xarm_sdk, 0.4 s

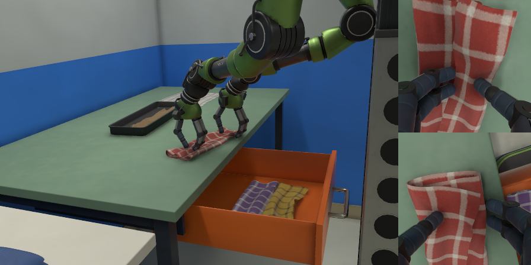R 380 -216 819, 6 -2 -100, -97 22 -6, 52, tips 0 -35 146, 12 34 146, -12 34 146. L 454 -44 819, -4 0 -100, 99 -15 -4, 21, tips 0 20 145, 12 -20 147, -12 -18 147. Base. Camera -48 1023 1204, 39 -88 -28, -92 -39 -5
right.set_servo_cartesian([380.4, -215.6, 818.7, -176.7, -0.1, -102.9])
right.set_gripper_position(352)
right.move_thumb(0.0, -35.1, 145.9)
right.move_index(11.5, 34.3, 146.5)
right.move_middle(-11.5, 34.1, 146.5)
left.set_servo_cartesian([454.0, -43.5, 819.1, -178.0, 0.1, 81.1])
left.set_gripper_position(145)
left.move_thumb(0.0, 19.8, 145.5)
left.move_index(11.5, -19.7, 147.0)
left.move_middle(-11.5, -17.8, 147.0)
base.move(0.0, 0.0, 0.0)

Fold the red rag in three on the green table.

right.set_servo_cartesian([380.3, -215.6, 818.3, -176.6, -0.2, -102.9])
right.set_gripper_position(356)
right.move_index(11.5, 34.5, 146.5)
right.move_middle(-11.5, 34.8, 146.5)
left.set_servo_cartesian([458.9, -44.1, 818.4, -177.9, 0.1, 81.1])
left.set_gripper_position(35)
left.move_thumb(0.0, 12.0, 145.5)
left.move_index(11.5, -10.5, 147.1)
left.move_middle(-11.5, -8.4, 147.0)
base.move(0.0, -0.2, 0.0)
